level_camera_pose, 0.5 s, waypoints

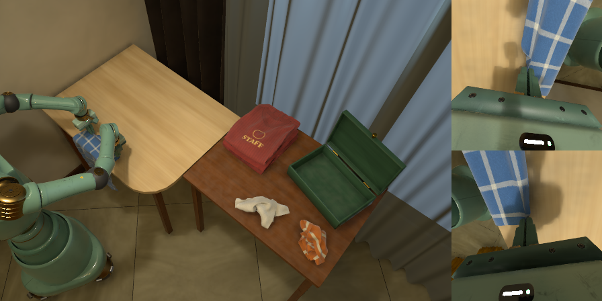R -524 1573 976, -6 100 5, 65 0 76, 2. L -684 1573 1114, 5 100 -5, -66 0 -76, 2. Base. Camera 1615, 1 84 54, 100 -2 0
R369893494494600505565500576002 L329893528505600495434500424002 B500500500

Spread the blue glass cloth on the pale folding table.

R369893494495600505565500576000 L329893529505600496434500424001
